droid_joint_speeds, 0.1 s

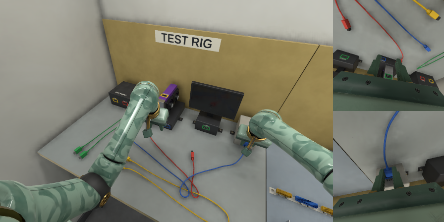R joints 73 7 -81 47 74 -73 66, 656 -92 51, 36 1 -93, 1 100 1, 20. L joints 30 9 -6 107 65 -145 74, 517 264 131, 33 5 -94, -16 99 0, 38. Torso joints 354. Base. Head 25 41. Camera 137 37 598, 68 32 -66, 43 -90 0

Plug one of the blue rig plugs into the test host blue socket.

[-0.01, -0.05, 0.00, -0.11, -0.01, 0.04, -0.06, 0.67, -0.15, 0.00, 0.24, -0.02, -0.57, 0.13, 0.66, 0.65, 0.000, 0.000, 0.000, 0.00, 0.00, 0.00]
